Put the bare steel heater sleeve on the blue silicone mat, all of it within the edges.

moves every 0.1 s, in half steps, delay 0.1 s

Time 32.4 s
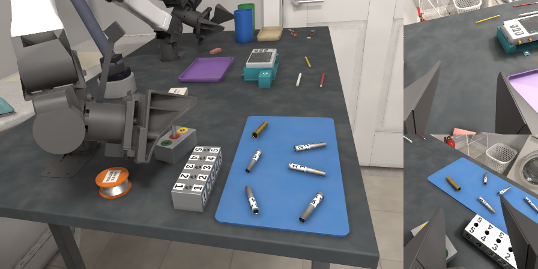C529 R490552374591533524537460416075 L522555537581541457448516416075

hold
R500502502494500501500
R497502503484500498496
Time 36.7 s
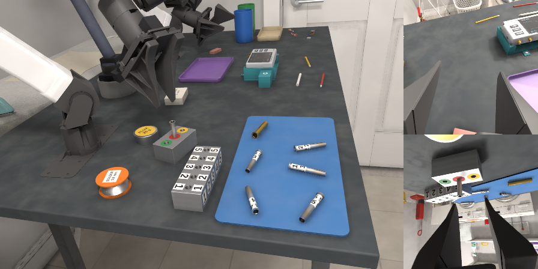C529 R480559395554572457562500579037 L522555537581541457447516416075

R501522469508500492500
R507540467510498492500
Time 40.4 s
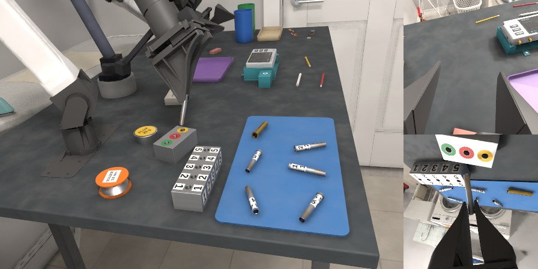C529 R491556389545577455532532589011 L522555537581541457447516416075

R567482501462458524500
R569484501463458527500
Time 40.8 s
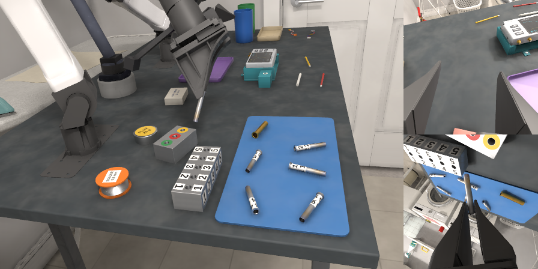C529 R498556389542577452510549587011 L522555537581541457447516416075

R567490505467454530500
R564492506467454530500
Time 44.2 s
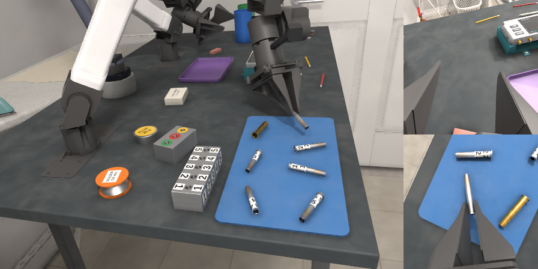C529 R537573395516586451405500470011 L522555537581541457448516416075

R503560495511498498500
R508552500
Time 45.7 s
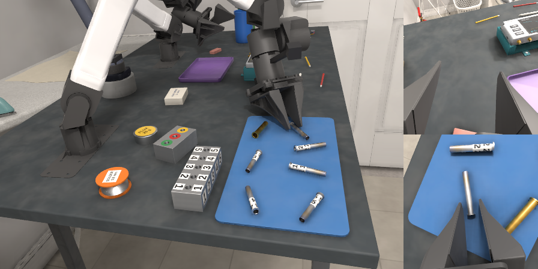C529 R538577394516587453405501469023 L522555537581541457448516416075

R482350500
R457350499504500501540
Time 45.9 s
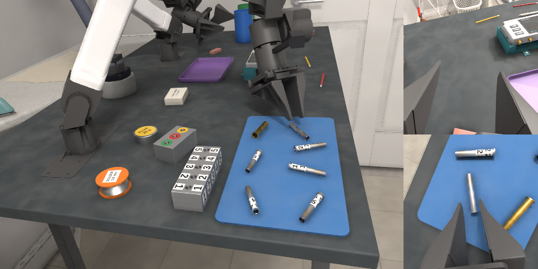C529 R539568394518587454405503469023 L522555537581541457448516416075

R437380496503500505540
R431418497502500509539
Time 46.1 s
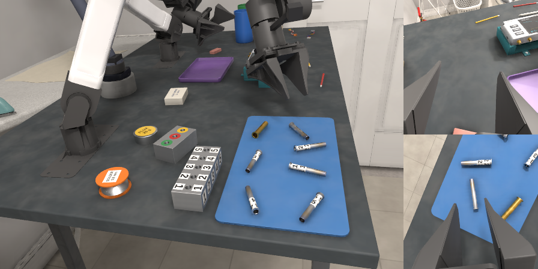C529 R537560394520587454405505469047 L522555537581541457448516416075

R445452500
R458476503503500507500
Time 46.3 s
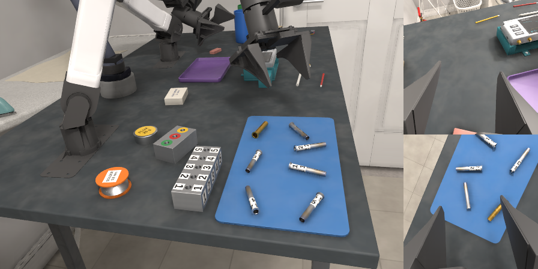C529 R533553393518587454405504469075 L522555537581541457448516416075

R470490506
hold
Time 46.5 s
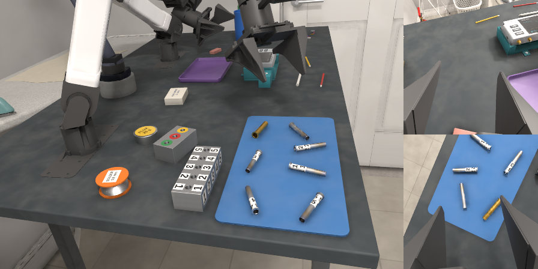C529 R532552393518587454405502469075 L522555537581541457448516416075

hold
hold
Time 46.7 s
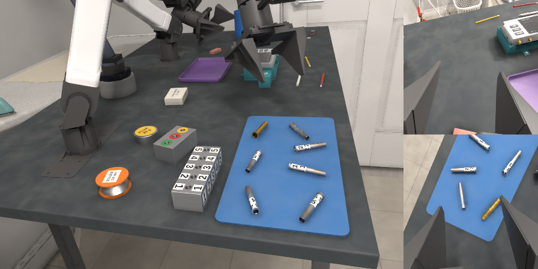C529 R532553393517587454405502469075 L522555537581541457448516416075

hold
hold
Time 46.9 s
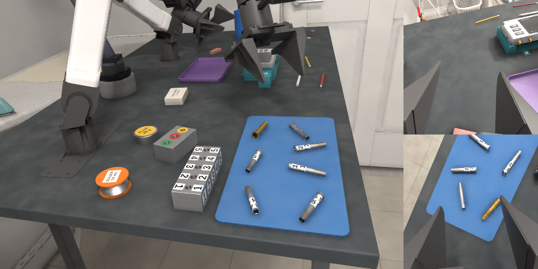C529 R532553393517587454405502469075 L522555537581541457448516416075

hold
hold
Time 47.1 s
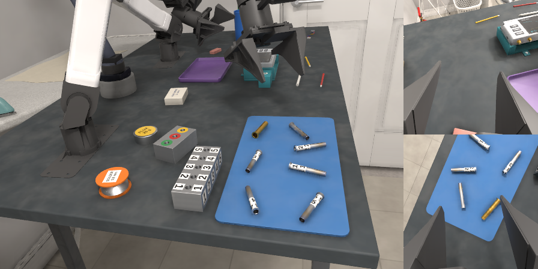C529 R532553393517587454405502469075 L522555537581541457448516416075

hold
hold
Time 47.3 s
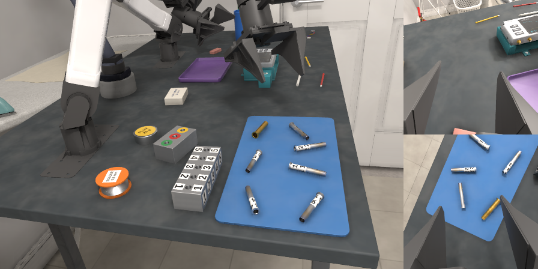C529 R532553393517587454405502469075 L522555537581541457448516416075

done
